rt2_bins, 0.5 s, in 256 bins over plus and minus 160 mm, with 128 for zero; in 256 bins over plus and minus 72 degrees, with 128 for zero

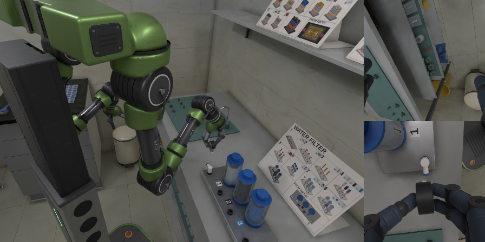R 471 -216 208, 0 1 -100, -86 52 1, 12, tips 0 -14 144, 12 15 146, -12 15 146. L 301 255 166, 41 -17 -90, -51 78 -37, 126, tips 0 75 145, 12 -74 147, -12 -74 147. Base. Camera -242 -645 883, 62 55 -56, 68 -73 4

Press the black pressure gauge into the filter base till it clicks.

0 84 58 111 128 128 127 255 128 127 129 128 128 128 128 128 128 128 128 128 128 128 128 0 128 128 128 128 128 128 128 128 128 128 128 128
